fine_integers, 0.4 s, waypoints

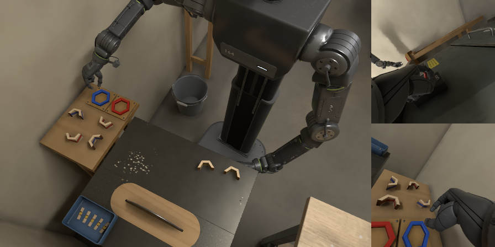R 386 -523 1035, 15 1 -99, 90 -41 14, 9, tips 12 24 105, 13 54 105, 5 37 62, -8 34 55, -18 33 50. L 307 125 750, 96 -14 -26, 14 99 0, 0, tips 28 -65 79, 25 -93 101, 4 -33 53, -8 -31 49, -19 -31 46. Base. Camera 691 181 1878, -39 -30 -87, -58 81 -2
38607,-52276,103487,25663,16685,2104,912,1235,2389,10451,1290,5446,10508,542,3677,6221,-819,3378,5543,-1810,3291,5008,30714,12526,75019,1315,18326,-982,0,2797,-6529,7934,2467,-9284,10138,435,-3347,5338,-830,-3138,4914,-1862,-3120,4579,0,0,0

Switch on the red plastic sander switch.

38545,-52256,103600,25660,16684,2110,930,1230,2384,10452,1262,5507,10530,537,3671,6282,-823,3404,5613,-1766,3292,5079,30714,12526,78019,1307,18367,-973,0,2749,-6641,7930,2412,-9368,10121,439,-3328,5392,-807,-3207,4914,-1764,-3051,4604,31,-4,-1
